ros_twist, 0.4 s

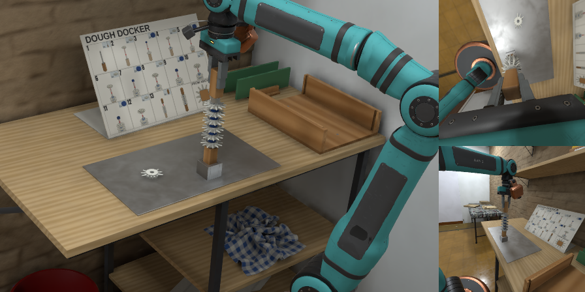R 418 117 1095, 0 0 -100, 100 -6 0, 27. Camera -871 1191 1820, 67 -57 -48, -61 -79 8

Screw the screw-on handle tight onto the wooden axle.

twist: {linear: {x: 0.001, y: -0.002, z: 0.000}, angular: {x: 0.01, y: 0.02, z: -0.38}}
gripper: {position: 0.045}
